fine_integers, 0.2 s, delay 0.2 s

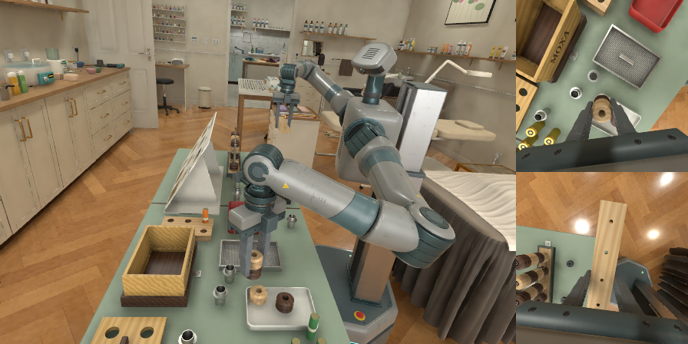R 396 -234 188, 0 0 -100, -97 -26 0, 50. L 349 672 94, 0 0 -100, -59 -81 0, 40. Base. Camera 276 1200 580, 14 -90 -42, -98 -19 9
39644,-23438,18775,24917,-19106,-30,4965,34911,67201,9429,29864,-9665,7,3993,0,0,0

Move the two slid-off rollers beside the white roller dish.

39600,-23428,18836,24926,-19103,-14,3982,32771,68421,6643,29866,-9656,9,3005,2,4,1
